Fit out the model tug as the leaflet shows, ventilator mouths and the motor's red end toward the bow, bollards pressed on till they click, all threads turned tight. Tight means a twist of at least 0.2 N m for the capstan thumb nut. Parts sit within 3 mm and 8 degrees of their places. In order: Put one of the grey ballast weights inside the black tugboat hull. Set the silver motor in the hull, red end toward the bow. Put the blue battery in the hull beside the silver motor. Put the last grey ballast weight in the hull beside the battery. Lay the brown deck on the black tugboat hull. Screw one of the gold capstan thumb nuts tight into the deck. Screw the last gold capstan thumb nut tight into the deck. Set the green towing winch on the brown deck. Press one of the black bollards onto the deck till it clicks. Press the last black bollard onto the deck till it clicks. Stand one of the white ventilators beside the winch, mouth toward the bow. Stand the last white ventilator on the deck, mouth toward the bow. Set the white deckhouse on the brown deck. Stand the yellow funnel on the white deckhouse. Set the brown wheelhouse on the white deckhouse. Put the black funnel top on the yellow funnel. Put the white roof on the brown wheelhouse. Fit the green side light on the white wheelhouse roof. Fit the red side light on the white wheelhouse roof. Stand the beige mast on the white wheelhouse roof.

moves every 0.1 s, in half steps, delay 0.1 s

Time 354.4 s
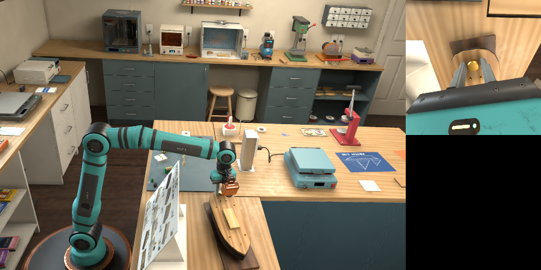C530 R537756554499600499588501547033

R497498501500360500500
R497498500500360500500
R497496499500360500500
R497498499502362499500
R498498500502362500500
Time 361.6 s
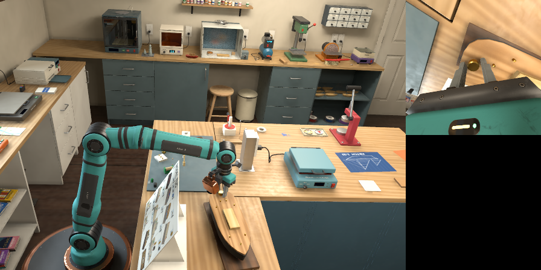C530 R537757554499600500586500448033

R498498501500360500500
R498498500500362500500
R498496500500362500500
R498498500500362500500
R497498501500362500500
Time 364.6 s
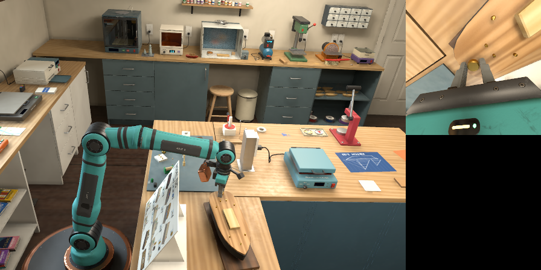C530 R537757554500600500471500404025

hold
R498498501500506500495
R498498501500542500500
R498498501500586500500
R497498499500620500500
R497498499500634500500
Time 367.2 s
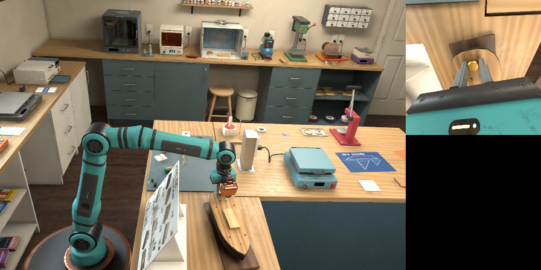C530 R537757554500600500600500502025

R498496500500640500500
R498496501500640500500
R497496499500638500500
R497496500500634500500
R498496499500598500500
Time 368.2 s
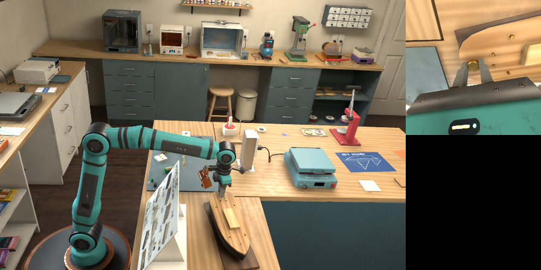C530 R537757554500600500523500403025

R498496500500500500510
R498496500500500500508
hold
hold
R498498500500480500500
R498498501500436500500
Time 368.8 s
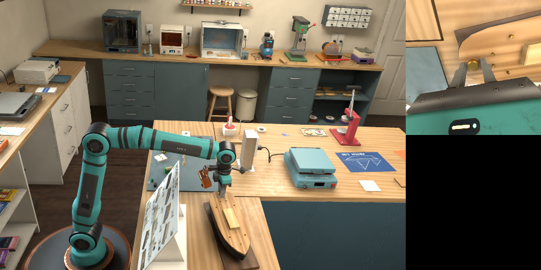C530 R537757554500600500523500403033

R498498501500394500500
R497498501500368500500
R498498499500360500500
R499498499500358500500
R498498501500358500500
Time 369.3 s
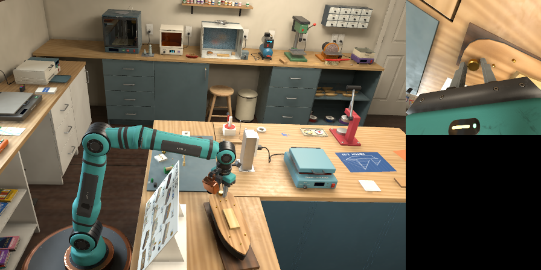C530 R537757554500600500587500450033

R498496501500358500500
R498496500500360500500
R498496500502360500500
R498498500502360500500
R497498501500358500500
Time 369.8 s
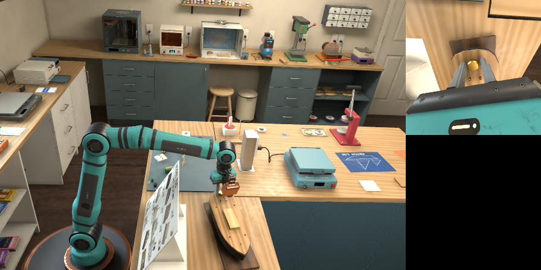C530 R537757554500600500591501540033

R497498500500358500500
R497498500500358500500
R497498499500358500500
R498498501502358499500
R498496500502360500500
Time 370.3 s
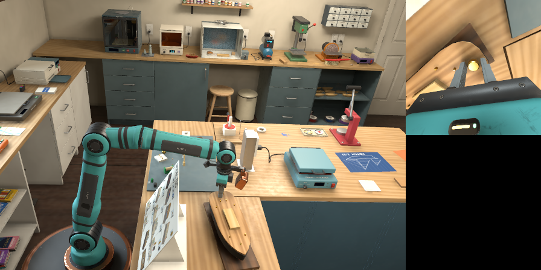C530 R537757554500600499510501599033

R498496500502360500500
R498498499500360500500
R498498499500358500500
R499498501500380500500
R498498501501424502500
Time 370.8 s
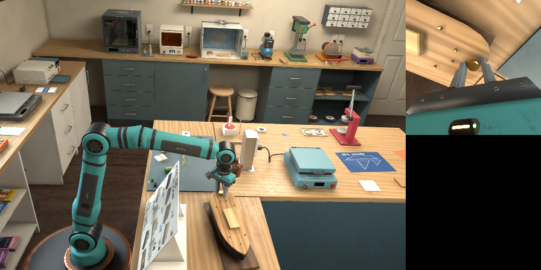C530 R537757554500600499419500559033

R498498501500466500500
R498498501500490500500
hold
hold
R498498501500500500487
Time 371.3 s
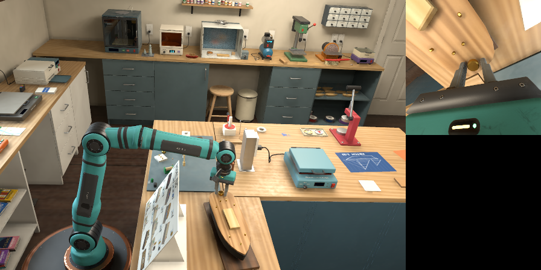C530 R537757554500600500404500529033

hold
hold
hold
R498498499500504500500
R498498499500538500494
R498498499500578500500
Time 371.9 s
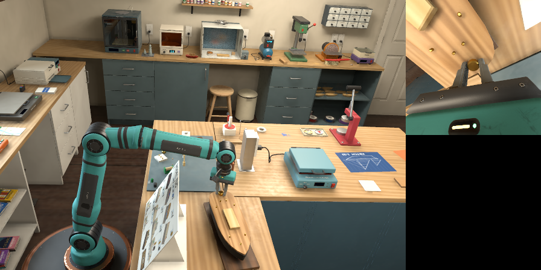C530 R537757554500600500405500530025

R497498499500610500500
R497496499500622500500
R497496500500626500500
R497496500500626500500
R498496499500626500500
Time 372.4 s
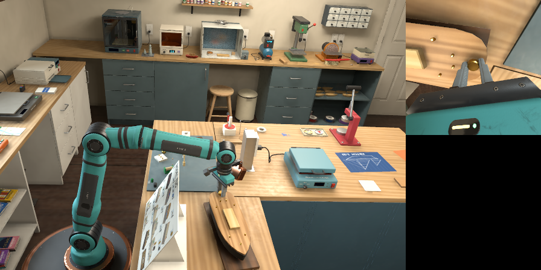C530 R537757554500600500456500590025

R498496499498626499500
R498496500498626500500
R498496500498626500500
R498496500498626500500
R498496501497626499500
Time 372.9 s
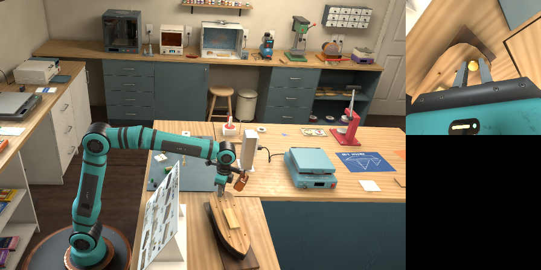C530 R537757554500600500546500589025

R497496499499626498500
R497496500499622499490
R497496500500602500500
R498496499500574500500
R498496499500554500500
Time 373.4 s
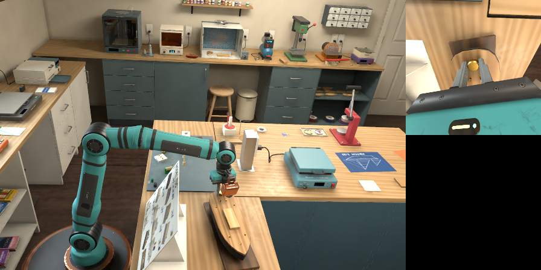C530 R537757554500600500597500523025

R498496500500544500500
R498496500500542500500
R498496500500542500500
R498496500500542500500
R498496500500542500500
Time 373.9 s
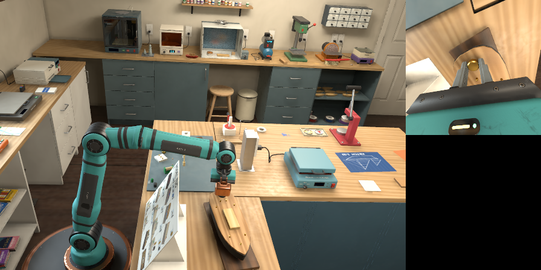C530 R537757554500600500599500486025

R498496500500542500500
R498496500500542500500
R498496501500542500500
R498496501500540500500
R498496501500530500500
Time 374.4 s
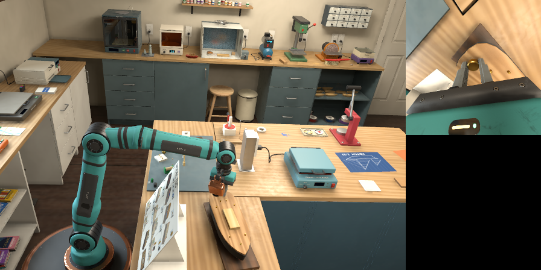C530 R537757554500600500592500460025

hold
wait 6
R498494501
hold
hold
R498494501500512500500
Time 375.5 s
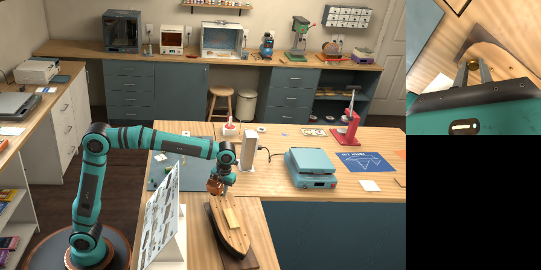C530 R537757554500600500587500451025

R498494501500522500500
R498494501500532500500
R498494501499532498500
R497496499500524500500
hold
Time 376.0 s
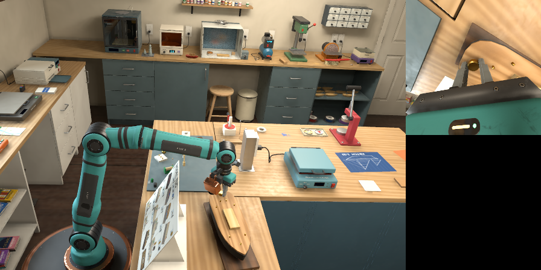C530 R537757554500600500578500438025

R497496500
hold
hold
R497496500500512500500
R497496500500524500500
R497496500500532500500
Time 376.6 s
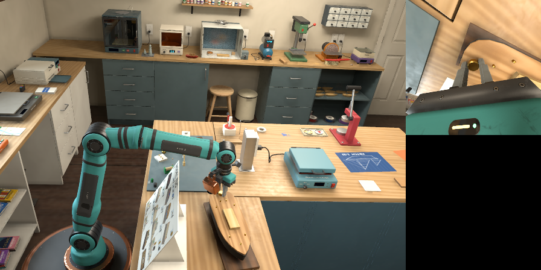C530 R537757554500600500572500431025

R499496501500534500500
R499496501500524500500
R499496502500514500500
hold
hold
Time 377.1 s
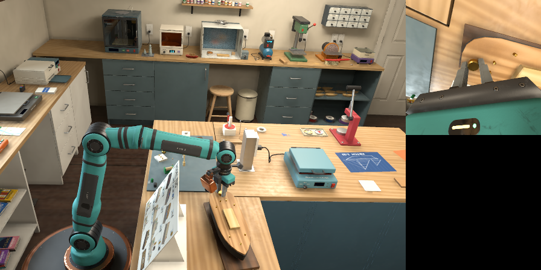C530 R537757554500600500562500421025

hold
R497496500500502500510
hold
hold
hold
hold
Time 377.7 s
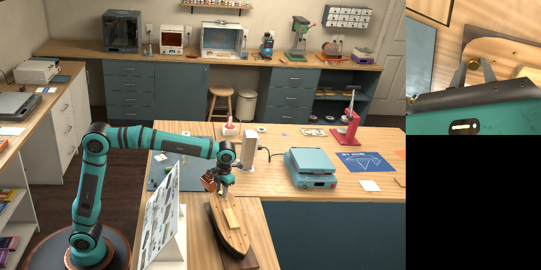C530 R537756554499600500561500421035

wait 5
R497480500
R495460504
R485440519500498500500
R472434539500494500500
R451442573500478500500
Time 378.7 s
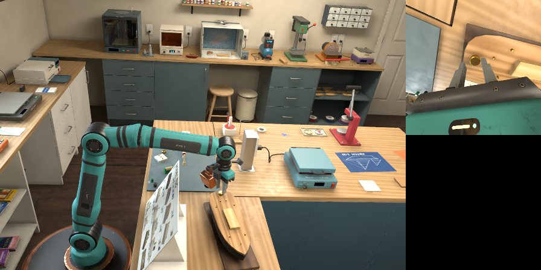C530 R536750556499600500561500421035

R430456602500462500500
R417474621500444500500
R413486627500434500503
R418498621501430499500
R421504616502428499500
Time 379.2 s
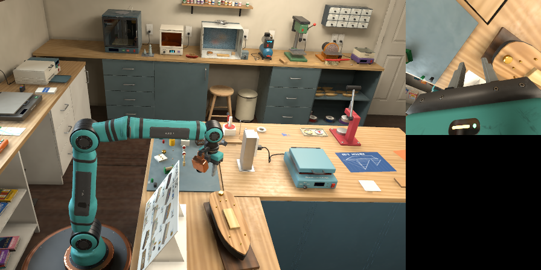C530 R519743581500600499587500450038

R419510616503424501500
R415512620501422502500
R412518628501420502500
R408522633502424500503
R406524634502432500500
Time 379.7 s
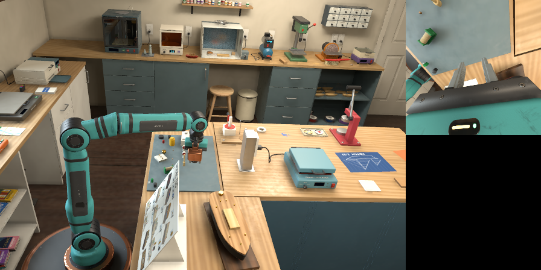C530 R502746607500600499600500505041

R407528633502444500500
R407530634502464500500
R409534635
R408538634
R409540633
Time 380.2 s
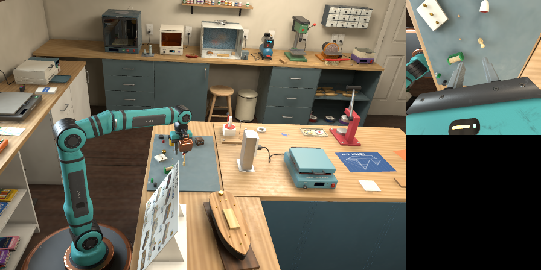C530 R484753633500600499595500531041

R409544632
R412548629
R418552618
R429554603
R447550573
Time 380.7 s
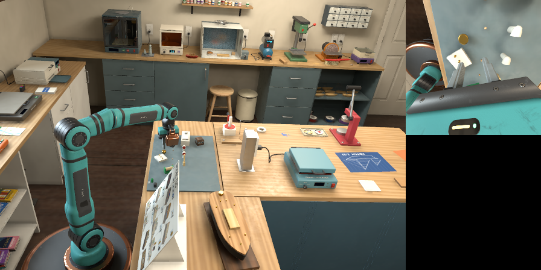C530 R466763660501600499595500531041

R468542546
R485526520
R494512506
hold
hold
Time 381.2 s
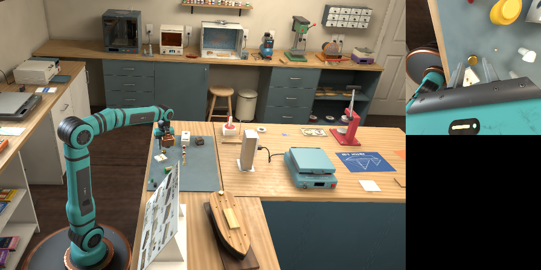C530 R460770668500600500595500530041

hold
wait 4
R499514497
R499530497
R497538497
R497532497
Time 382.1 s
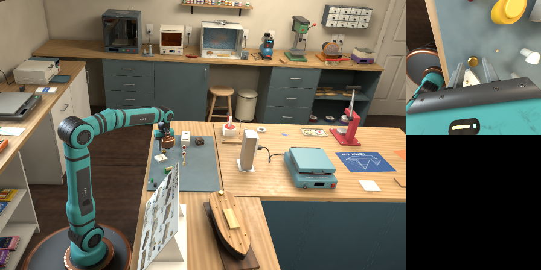C530 R461773668500600500595500530041

R497520497
R499508497
hold
R499498497500500500475
hold
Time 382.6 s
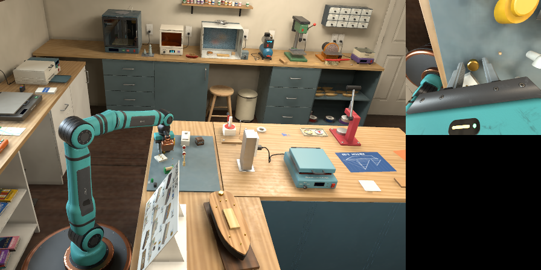C530 R460777668500600500595500530033

hold
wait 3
R498484499
R499470496
R509454478
R521446454500498500500
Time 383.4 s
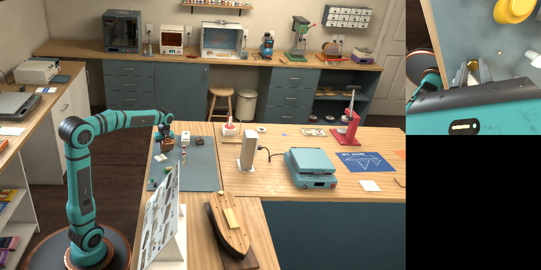C530 R461774668500600500595500530025

R536444419500494500500
R551446393500490500500
R559452372500486500500
R565458362498480499500
R567464356498476499500
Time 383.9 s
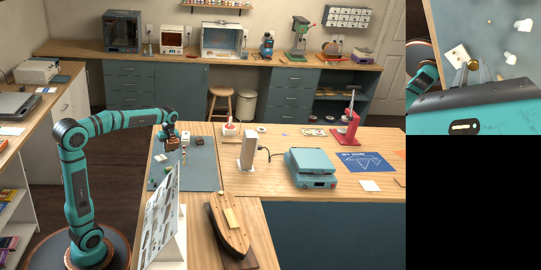C530 R470764649499600501593500536025

R571466354498474499500
R569468353498472499500
R570472352498468499500
R570474353499466497500
R570476353499464497500
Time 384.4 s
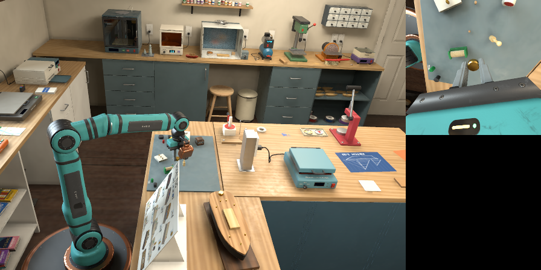C530 R485757618499600500584501555025

R571476352498464499500
R569478351498462499500
R570480352498462499500
R571482352499462499500
R572482351499460499500
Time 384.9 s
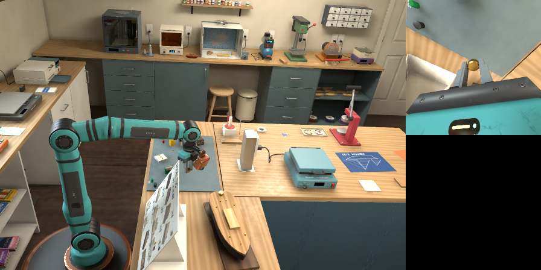C530 R499753590499600501568500573025

R572484352497460500500
R570484352497460500500
R570486353497462499500
R570486355499462498500
R570488356499464498500
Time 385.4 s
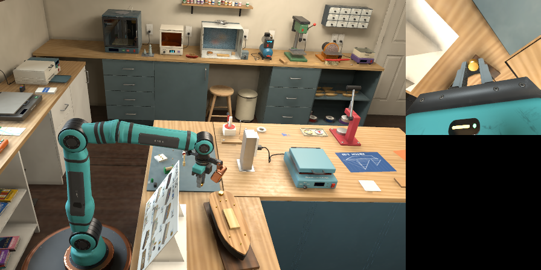C530 R514750559499600500544500590025

R571490355500464500500
R570490353498466501500
R572492352498466501500
R570492352498468499500
R570494353500470498500
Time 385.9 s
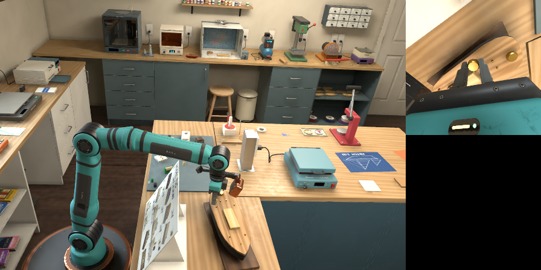C530 R531748525499600500517500598025

R571496354500474498500
R571500354498476500500
R569502357498480500500
R562508370498486500500
R552512390
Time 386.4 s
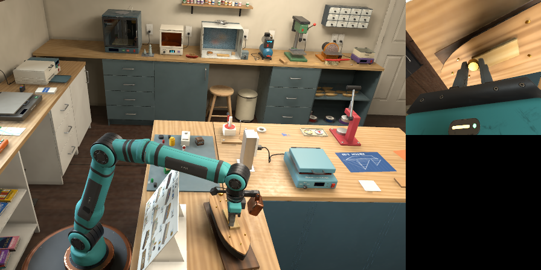C530 R544748497500600500500500600025

R535518425498496500500
R521520457
R509514482
hold
hold
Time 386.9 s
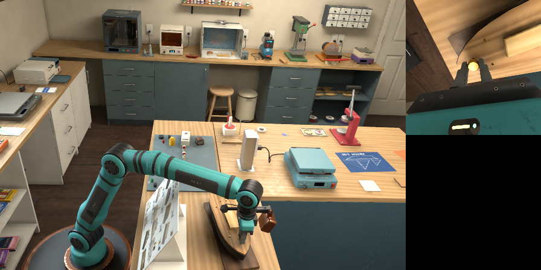C530 R552752481499600500497500600025

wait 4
R498496504
R498496506
hold
hold
hold
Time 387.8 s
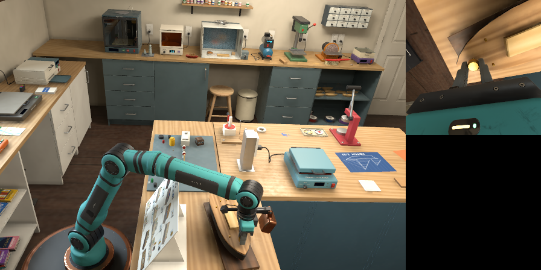C530 R552752481499600500497500600025

hold
R496502502
R496506502
R496510500500500498500
R496510500
R498510502
R498510502
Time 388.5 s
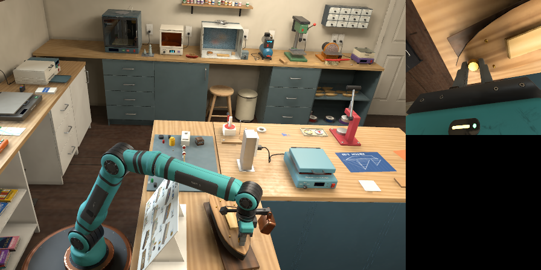C530 R552754481500600500497500600025

R498512502
R498510502
R498496502
hold
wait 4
R498496502500508500500
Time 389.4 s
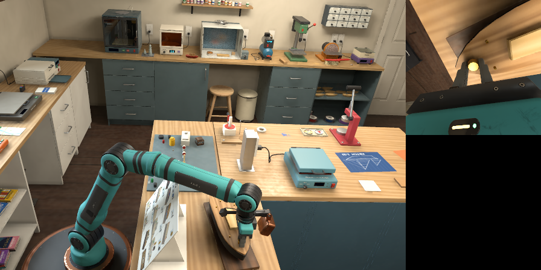C530 R552756481500600500497500600025

R498496502500546500500
R496498502500590500500
R496498502500622500500
R496498503500636500500
R497498503500640500500
